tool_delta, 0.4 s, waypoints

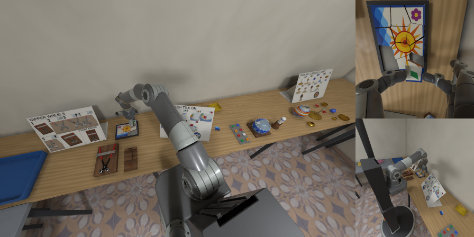R -391 854 618, -4 100 3, -16 -3 99, 35, tips 0 -31 158, 30 95 176, 0 27 161, -30 95 177. Base. Head -25 53. Camera 922, 0 79 61, 100 0 0

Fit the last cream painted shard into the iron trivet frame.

R508511526504497490485t500510495i500500500m500484493r500500500 B500500500 E501500
